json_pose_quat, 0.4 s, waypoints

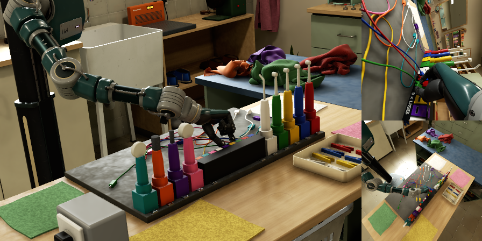R 759 -187 63, 56 -6 -83, 33 93 16, 2, tips 21 36 123, 17 61 125, 7 45 63, -10 42 56, -22 42 51. Base. Camera 1319 -1635 710, -41 84 -34, 91 41 -8
{"arm": {"position": [0.759, -0.187, 0.063], "rotation": [0.292, 0.183, 0.938, 0.026], "gripper": 0.002, "thumb": [0.021, 0.036, 0.123], "index": [0.017, 0.061, 0.125], "middle": [0.007, 0.045, 0.063], "ring": [-0.010, 0.042, 0.056], "little": [-0.022, 0.042, 0.051]}, "base": [0.000, 0.000, 0.000]}

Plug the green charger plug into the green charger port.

{"arm": {"position": [0.767, -0.194, 0.063], "rotation": [0.293, 0.185, 0.938, 0.023], "gripper": 0.000, "thumb": [0.021, 0.063, 0.111], "index": [0.021, 0.033, 0.112], "ring": [-0.010, 0.042, 0.057], "little": [-0.021, 0.041, 0.052]}}
